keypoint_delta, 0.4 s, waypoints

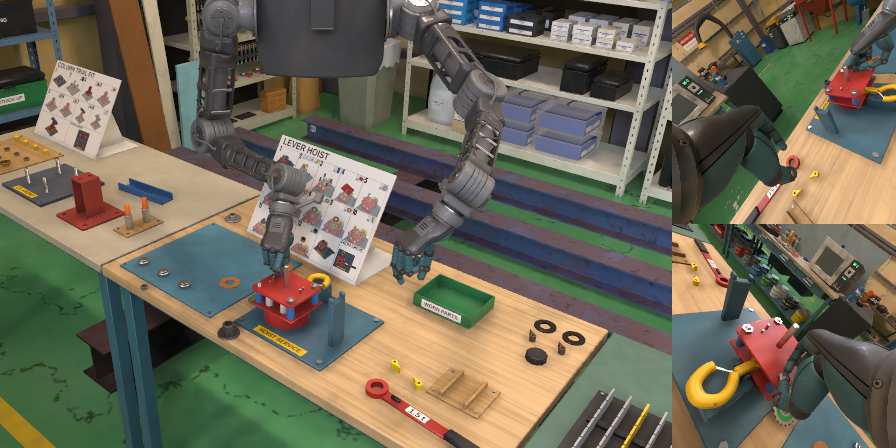R -112 861 1392, 1 100 0, -23 0 -97, 4, tips 18 34 106, 18 62 107, 7 44 64, -10 41 57. L 169 732 1177, 0 100 1, 93 -1 37, 17, tips 15 -25 125, 15 -70 125, 6 -43 74, -10 -40 66. Base. Camera 947, 1 46 89, 100 -2 0

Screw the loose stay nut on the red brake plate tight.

R499501498485500507517500496t500496501i500504500m500500502r500500500 L499500500t500500500i500501500m500500500r500500500 B500500500
